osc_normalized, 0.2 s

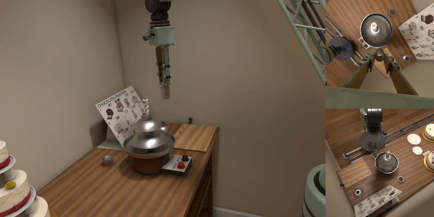R 714 -357 405, 0 -2 -100, 71 -71 1, 34. Camera 286 708 665, 37 -87 -33, -93 -36 -7

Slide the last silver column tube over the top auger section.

[0.108, 0.224, 0.165, 0.000, 0.000, 0.000, 0.74]
